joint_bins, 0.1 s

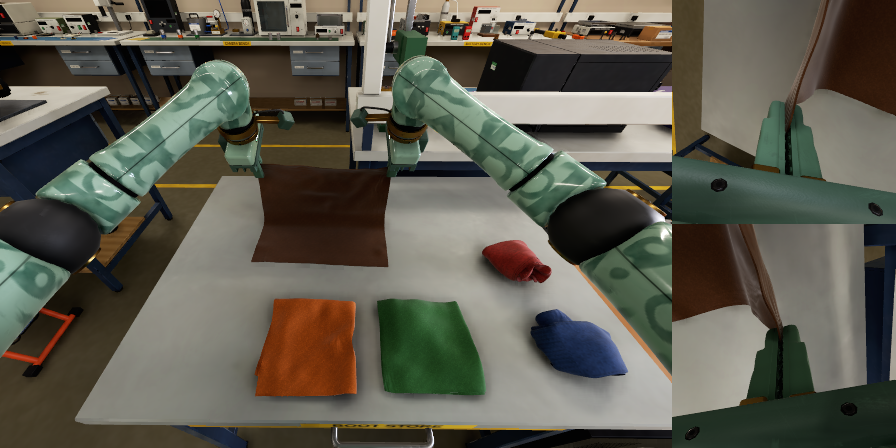R joints 92 15 -60 68 91 -115 -10, 698 -125 964, 39 -1 -92, 92 0 39, 2. L joints 90 21 -57 69 90 -114 -16, 705 175 957, 39 1 -92, -92 1 -39, 2. Torso joints 229. Base. Head 0 43. Camera 198 0 1267, 73 0 -68, 0 -100 0

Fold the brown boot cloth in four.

127 128 128 127 124 132 126 0 127 127 128 126 125 131 126 0 128 128 128 128 128 128
